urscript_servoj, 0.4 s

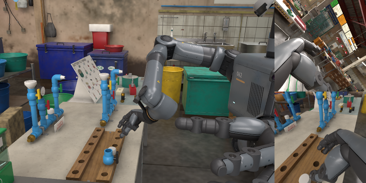R joints 97 42 -98 102 -121 102 6, 556 -108 67, 65 -2 -76, -3 -100 0, 55, tips 17 11 123, 27 82 125, 6 82 125, -13 40 67. L joints -8 39 23 135 -13 -59 139, 496 504 343, 100 0 7, 0 -100 1, 96, tips 17 13 122, 29 -106 123, 6 -107 125, -18 -107 121. Torso joints 549. Base. Camera 595 738 479, -11 -95 -29, -99 10 2
servoj([1.6892, 0.7244, -1.7056, 1.7831, -2.1198, 1.7789, 0.1079]) # right
rq_move(109) # right
set_thumb([0.017, 0.011, 0.123]) # right
set_index([0.027, 0.082, 0.125]) # right
set_middle([0.006, 0.082, 0.125]) # right
set_ring([-0.013, 0.040, 0.067]) # right
servoj([-0.1392, 0.6739, 0.3928, 2.3504, -0.2288, -1.0314, 2.4178]) # left
rq_move(0) # left
set_thumb([0.017, 0.013, 0.122]) # left
set_index([0.029, -0.106, 0.123]) # left
set_middle([0.006, -0.107, 0.125]) # left
set_ring([-0.018, -0.107, 0.121]) # left
set_torso([0.549])
set_base([0.000, 0.000, 0.0000])

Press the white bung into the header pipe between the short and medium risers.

servoj([1.6632, 0.5952, -1.6942, 1.6796, -2.1243, 1.7909, 0.1292]) # right
set_index([0.027, 0.083, 0.124]) # right
set_middle([0.006, 0.082, 0.124]) # right
servoj([-0.1393, 0.6738, 0.3925, 2.3509, -0.2293, -1.0303, 2.4179]) # left
set_index([0.029, -0.106, 0.124]) # left
set_base([0.000, 0.000, 0.0002])
